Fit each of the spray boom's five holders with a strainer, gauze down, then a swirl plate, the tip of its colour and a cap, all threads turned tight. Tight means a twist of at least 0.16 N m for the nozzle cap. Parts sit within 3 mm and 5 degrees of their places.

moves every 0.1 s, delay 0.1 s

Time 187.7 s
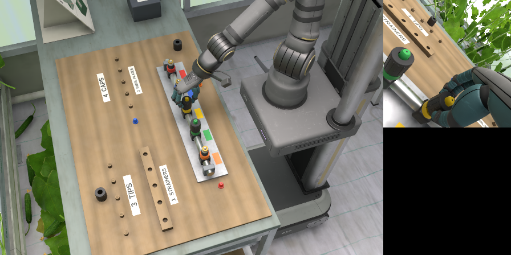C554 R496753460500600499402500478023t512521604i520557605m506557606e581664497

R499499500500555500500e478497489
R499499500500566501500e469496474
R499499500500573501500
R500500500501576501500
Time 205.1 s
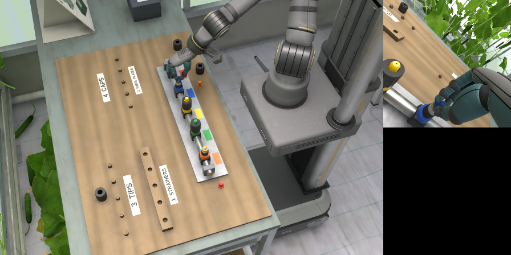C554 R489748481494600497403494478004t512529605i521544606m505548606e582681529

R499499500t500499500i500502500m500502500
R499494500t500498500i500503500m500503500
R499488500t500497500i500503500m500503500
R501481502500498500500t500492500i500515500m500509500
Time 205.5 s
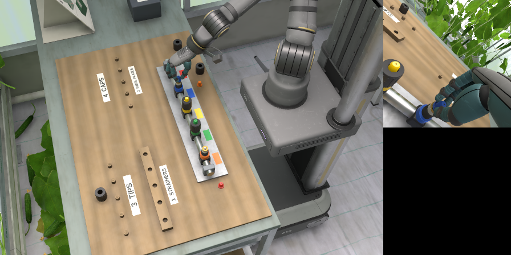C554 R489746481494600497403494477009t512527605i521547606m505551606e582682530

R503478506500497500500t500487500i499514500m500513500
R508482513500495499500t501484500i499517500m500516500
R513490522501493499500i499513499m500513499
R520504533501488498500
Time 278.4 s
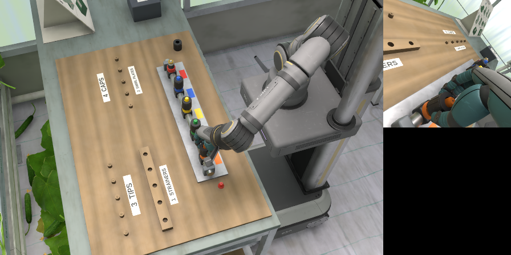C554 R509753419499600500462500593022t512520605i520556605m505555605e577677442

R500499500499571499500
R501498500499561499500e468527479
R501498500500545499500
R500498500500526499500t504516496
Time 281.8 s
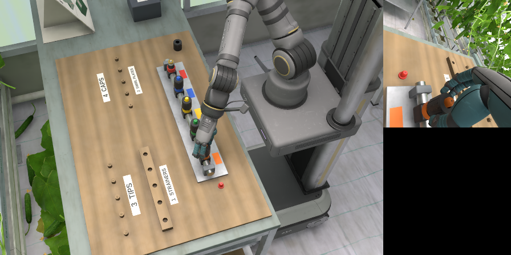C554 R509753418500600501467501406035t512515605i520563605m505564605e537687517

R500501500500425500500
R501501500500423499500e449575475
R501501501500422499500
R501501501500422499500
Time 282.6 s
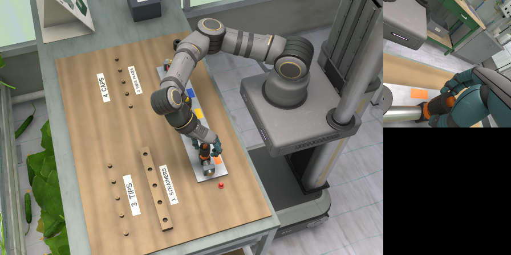C554 R510754418500600500599500485035t512515605i520563605m505564605e511719491

R499497500500457500500e504470464
R499497500500476501500
R499498500500490501500
hold
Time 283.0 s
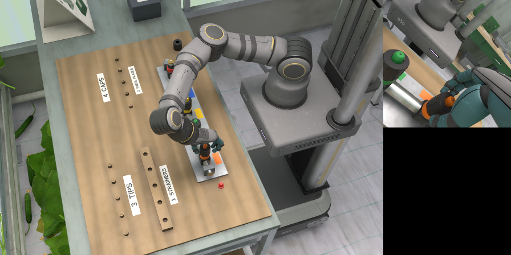C554 R510753418500600500597500523035t512515605i520563605m505564605e512711482

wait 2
R500500501t500506500i500496500m500495500
R500500501500502500500e502493502
R500500501500506500500m500495500e503489504
R500499501500512500500t501500500i500496500m500495500
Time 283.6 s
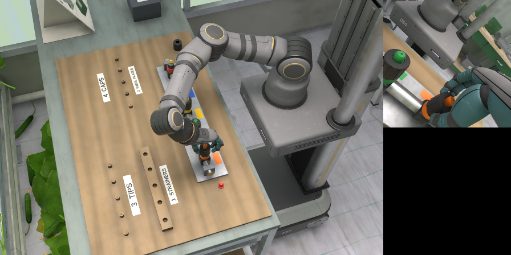C554 R510753418500600500597500522028t512519605i520560605m505560605e513709482

R500499501500523500500t500499500i500496500m500495500
R500499501500537500500m500495500
R499500500500553500500t501501500i500501500m500499500
R499500500499565500500t501511498i499497499m500496498
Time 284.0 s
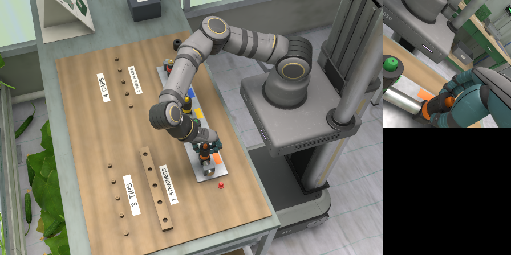C554 R510753418500600501600500494026t512517605i520556605m505556606e514706491

R499499500499572500500t502521494i499492498m500491496e526477559
R499499501499575500500t503526491i498488497m499487494
R500498500499576500500
R500498500499576500500i498488496m499486494
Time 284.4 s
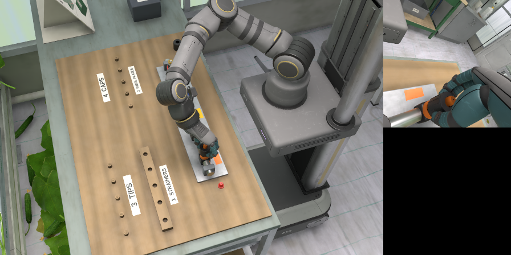C554 R509753418499600501564501423022t512521604i520556605m505556605e524696509

R500498500499576500500t503524492i498487496
R500498500498574500500
R499498500499566500500
R499498500499557500500
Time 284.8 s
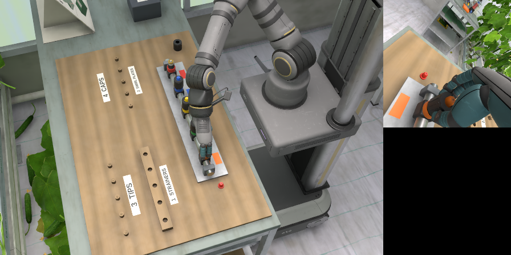C554 R509753418500600501483500401021t512521604i520556605m504555605e549673506

R499498500499550500500e567463441
R500499500499546500500e554478449
R500500501500543500500
R500500501500542499500
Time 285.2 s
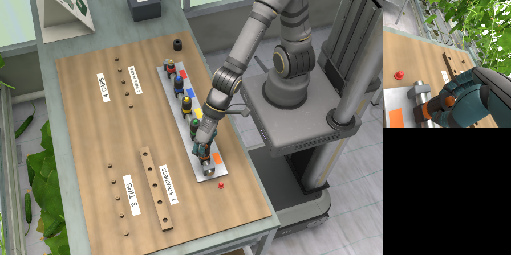C554 R509753418499600500431500427021t511521604i520556605m504555605e569663488

R500500501500544500500e507498480
R499499501500554500500
R499499501500563501500
R499499501500565501500e512506446
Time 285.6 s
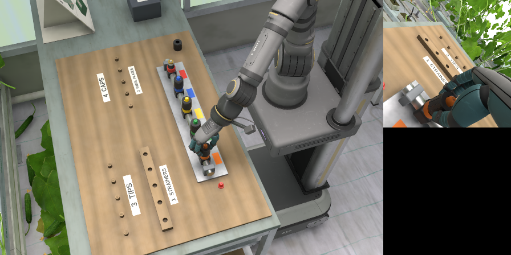C554 R509754418501600500404501473021t511522604i520556605m504555605e571663479

R500499501500562501500
R500498501500556501500
R500498501500552501500e522520441
R500499502500549500500
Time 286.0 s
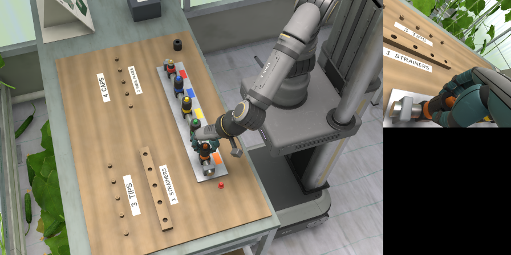C554 R509754418500600500409500541021t508522604i520555605m504556605e577667460

R501499502500546500500t510524492
R501499501500537500500
R501499500500527500500t514524492m500488495
R501498500500520500500
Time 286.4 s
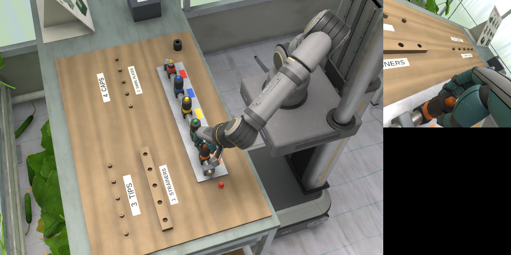C554 R509754419499600500439499579018t502523603i521554605m504555605e579674447

R500499501500494500500t518523493i497488496m500487495
Rt519522492
hold
hold
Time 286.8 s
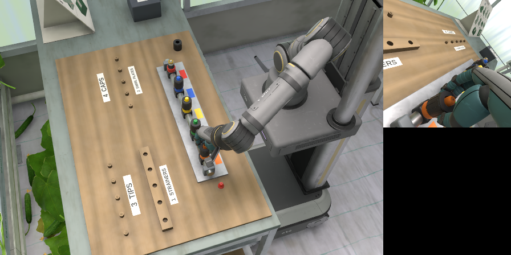C554 R510754419499600501439499579018t506523603i520555605m505553605e580673448

Rt517523492i498486495m500490496
R499500500500500500500
hold
Rt517524491
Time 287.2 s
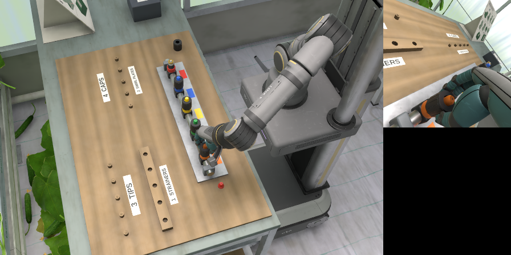C554 R510754419499600501438499578018t507523604i521555605m505552604e581673448

hold
Rt514523492m500492496
R497500498t508511497i498493498m500496498
R496499497499499500500t499500500i500499500m500501500
R495499497499497500500t500499500i500501500
R496499498499495500500t501498500i500501500m500502500
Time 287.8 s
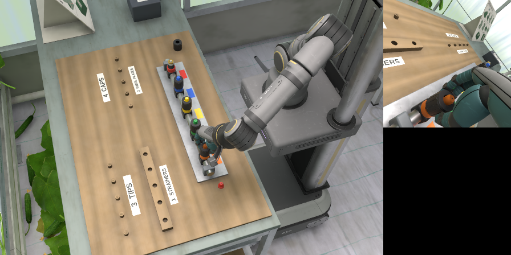C554 R510754419499600501438499578021t505522603i521557605m505554605e581673448

R497499499500490500500t502498500i500502500m500501500
R498499499500483500500t503497500i500503500m500503500
R498497500500468500500t506494501i500506500m500508500
R498495501499453500500t507495501i499504500m500509500e492475552
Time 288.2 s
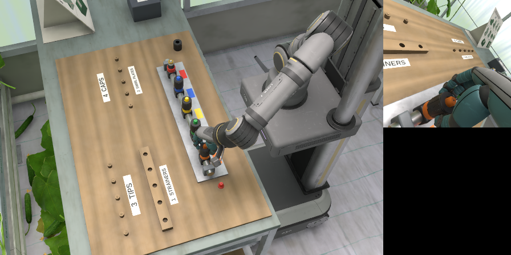C554 R509753419499600500425499566029t507517604i521560605m505558605e581671452

R499493501500441500500t507496501m500506500e477472574
R500492501500435499500t503500500m500501500e457477592
R501491500500433500500e445491600
R501489500500433500500e443506600
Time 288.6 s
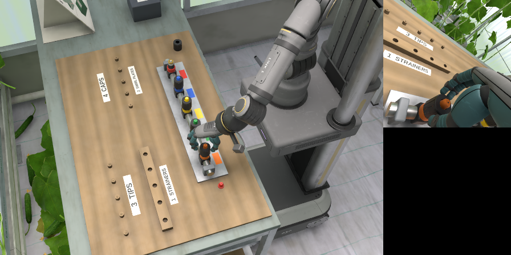C554 R509751419500600500400500502035t513515604i520562605m505563605e570663479

R500486500499438501500e451519590
R499482500499446501500
R499483500499461500500
R499485500500478500500
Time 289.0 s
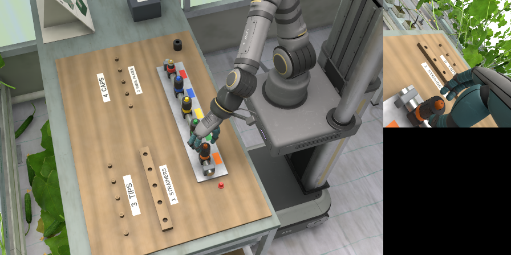C554 R509746419499600499419499441035t513515604i520562605m505563605e554670505

R502488495500490500500
R506492488
R512500478500497500500
R517510469500496500500
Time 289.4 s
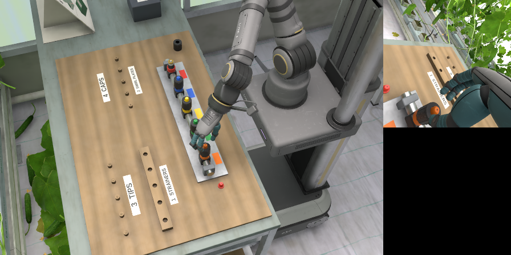C554 R511743416499600499425499434035t513515604i520562605m505563605e552671506

R521523463500494499500
R521536462501493499500
R518543468500493499500
R513543475500494500500e509493445
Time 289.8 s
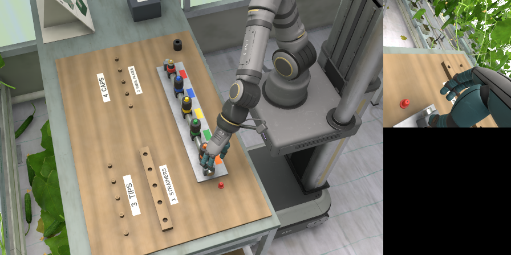C554 R518753403501600500430500428034t513515604i520562605m505563605e555666488

R509536484
R506528490500497500500
R503518496
R501509499
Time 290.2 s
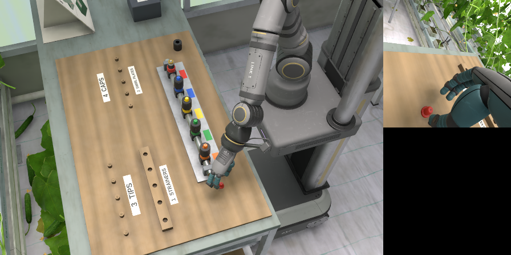C554 R521764399500600500433500425034t513515604i520562605m505563605e553667478

hold
hold
hold
R499504502t500503500i500497500m500497500
R500508502t500505500i500495500m500496500
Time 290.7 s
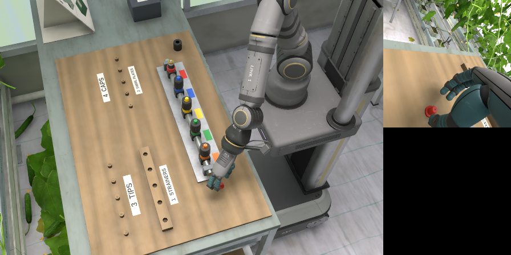C554 R521765399500600500433500425034t513515604i520562605m505562605e552667478

R500512503i500495500m501496500
R500512502t499504500i500495500m501496500
R500510501t499503500i500495500m500496500
R499507501t500503500i500495500m500496500
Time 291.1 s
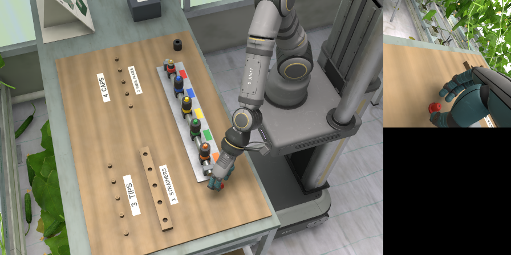C554 R521768400500600500433500425024t513520604i520556605m506558605e550668477

Rt500504500i500495500m500496500
Rt500504500i500495500m500496500
Rt500504500i500494500m500496500
Rt500504500i500494500m500496500
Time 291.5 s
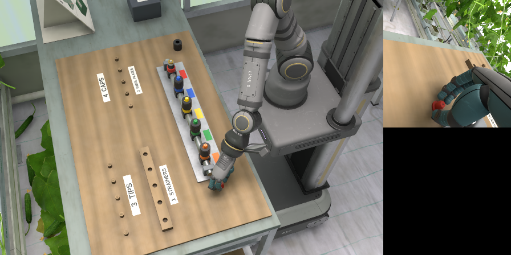C554 R521770400500600500433500425015t513524604i520550606m506553605e549668476

Rt500504500i500494500m500496500
Rt500504500i500494499m500495500
Rt500499500i500498499m500495500
Rm500495500
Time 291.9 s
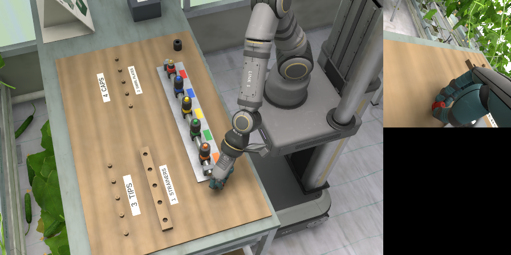C554 R521770400500600500433500425007t512527605i521545606m506548605e549668476

R499493500t500502500i499499500m500499500
R499485501t501508498i499497499m500500499
R499473503t501511498i499496499m500499499
R498465505500501501500t501509498
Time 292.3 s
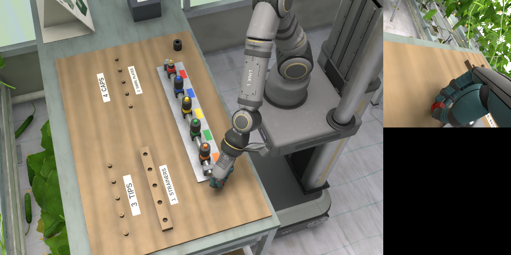C554 R521767400500600500433500425006t513527605i520545606m506547605e553667477

R498462506i499495498m499497498
R497466508500500500500m499496498
R497472511t501508498i498494498
R495474514t501509497m500496498
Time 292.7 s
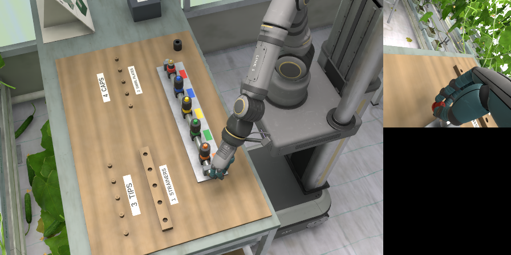C554 R520755402500600500433500426005t512528605i521544605m505546605e563664483

R494474515i498494498
R492471519t501510497
R488467530
R484463543
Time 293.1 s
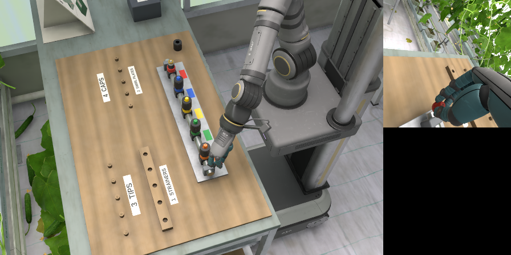C554 R518747407500600500433500425004t512528604i520544606m505546605e557667497

R480465555
R478470560
R476477564
R476483565
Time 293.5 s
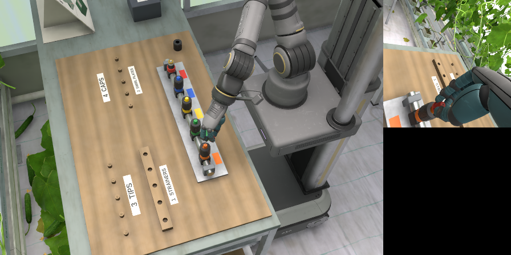C554 R512735424500600499433499426004t512528604i520544606m505546605e555678521

R476488566
R476492566
R475495567
R475499567
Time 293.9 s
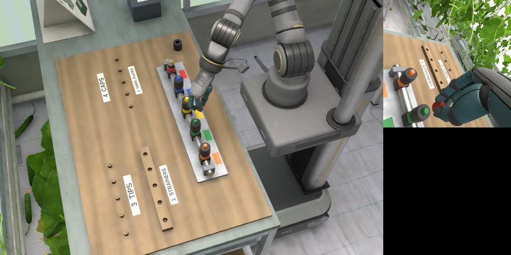C554 R504731446500600499433499426004t512528604i520544606m505546605e560691536

R475502567
R475505566
R475508566
R475511566
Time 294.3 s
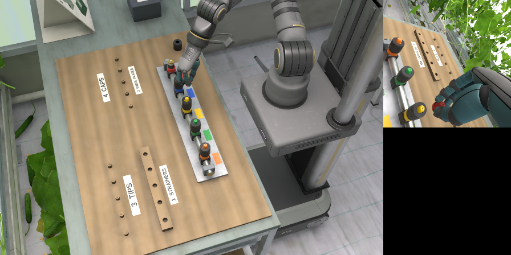C554 R495731468500600499433499425004t512528604i520544606m505546605e566702543

R476515565
R477519563e507526509
R479523557e504525508
R482524549
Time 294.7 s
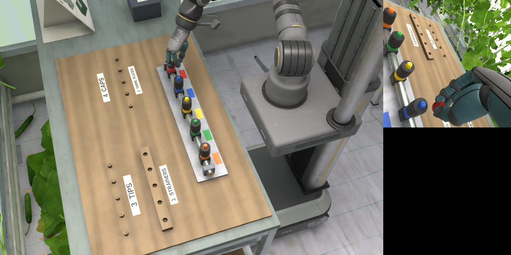C554 R487736490500600499433499425004t512528604i520544606m505546605e569711546

R486521536
R491516523
R495509511
hold
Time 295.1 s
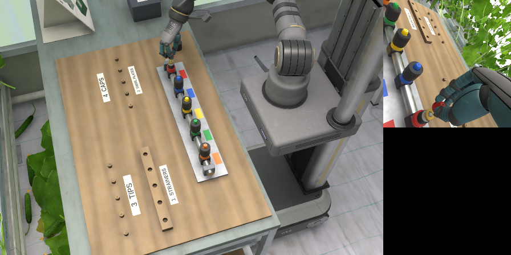C554 R482743502500600499433500425004t512528604i520544606m505546605e569715548

hold
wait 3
R499500499
R499500498
hold
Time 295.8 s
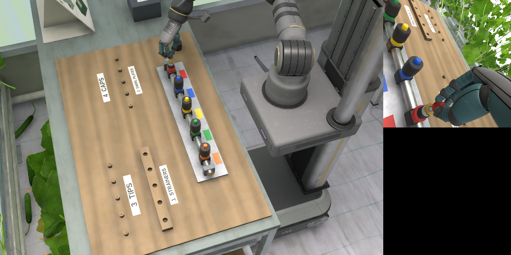C554 R482744502500600500433500425004t512528604i520544606m505546605e569715547

hold
hold
R500503500498501499500
R500506500496501498500
R500508501
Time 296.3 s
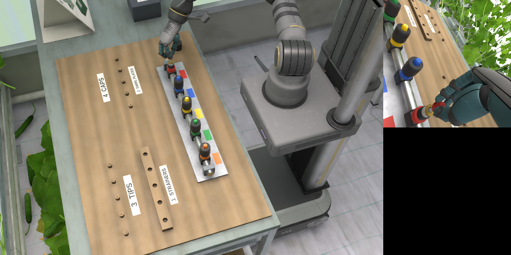C554 R482744502501600499433500426004t512528604i520544606m505546605e569716548

R499508500497500499500
R499507500
R499506500
R499504500
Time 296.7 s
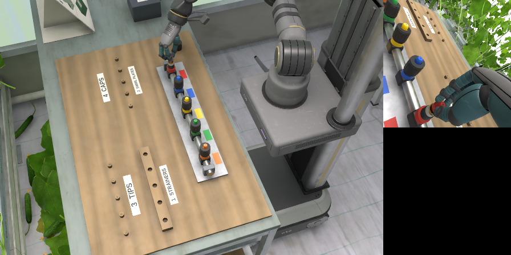C554 R482747502502600495433498426004t512528604i520544606m505546605e570717548

R499503500
hold
hold
hold
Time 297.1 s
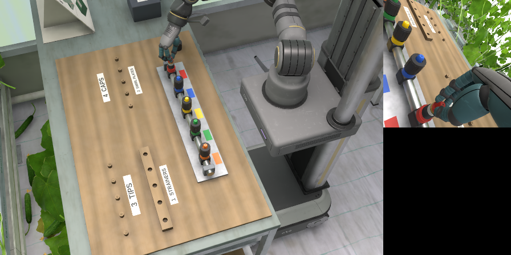C554 R482748502502600495433498426004t512528604i520544606m505546605e570718548

Rt500505499i499497499m500498500
R500500499500501500500t501500500i500499500m500499500
Rt500499500i500501500m500501500
R500498499t500498500i500502500m500502500
R499493500t500498500i500503500m500503500
R499487500500501500500t500498500i500503500m500503500
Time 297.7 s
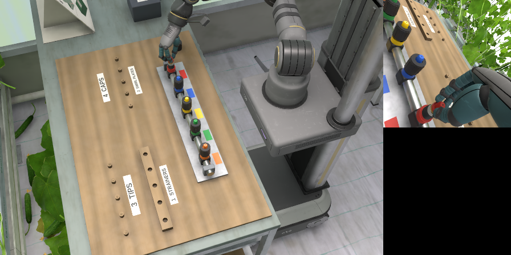C554 R482747502502600495432498427008t512526605i520546606m505548605e570717548

R500481503500504500500t500493500i500513500m500509500
R501479508501509500500t500488500i500516500m500514500e506489498
R502484518501517500500t501484500i500519499m500518500e515489498
R504494529501525500500i499513499m500514500e526490498
